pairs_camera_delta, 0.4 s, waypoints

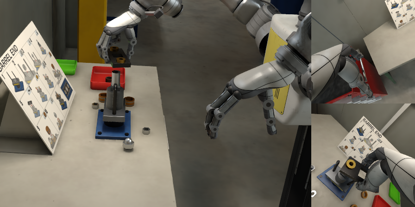R -120 -145 1459, -7 89 44, -96 5 -27, 50, tips 13 17 134, 26 83 136, 7 83 136, -11 47 61. L 168 46 911, -8 89 44, 99 1 15, 104, tips 9 10 133, 25 -112 135, 7 -113 135, -11 -113 131. Base. Camera 750, 8 -89 -44

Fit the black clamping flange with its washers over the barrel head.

R: position x=-1 y=+33 z=-30 rotation rx=-1.0 ry=+10.3 rz=+5.5 grip=-15 thumb thumb_x=+2 thumb_y=+29 thumb_z=-6 index index_x=-1 index_y=-15 index_z=-3 middle middle_x=+0 middle_y=-15 middle_z=-4 ring ring_x=+0 ring_y=-1 ring_z=+0 | L: position x=+0 y=+0 z=+0 rotation rx=+0.1 ry=+0.0 rz=+0.0 | base forward=+0 left=+0 turn_left=+0.0
